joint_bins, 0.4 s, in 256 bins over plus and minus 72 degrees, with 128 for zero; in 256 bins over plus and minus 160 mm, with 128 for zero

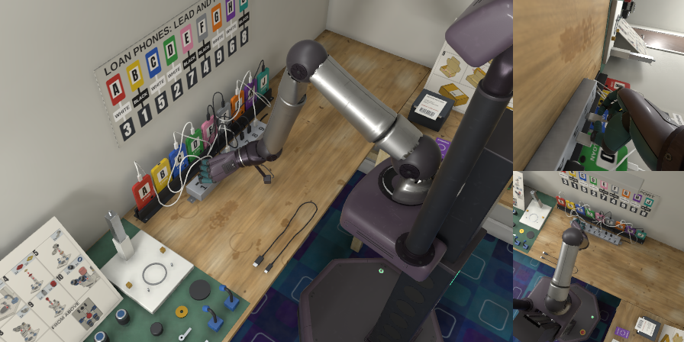R joints -14 61 1 104 -38 -55 -62, 599 240 59, 86 12 -49, -13 99 2, 4, tips 17 33 106, 18 59 109, 7 45 63, -10 43 56, -22 42 51. Torso joints 685. Base. Camera -175 811 1168, 45 -47 -76, -72 -69 0

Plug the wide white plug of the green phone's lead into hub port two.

129 128 127 127 121 128 130 0 128 128 128 128 128 128 128 128 128 128 128 128 128 128 128 128 128 128 128
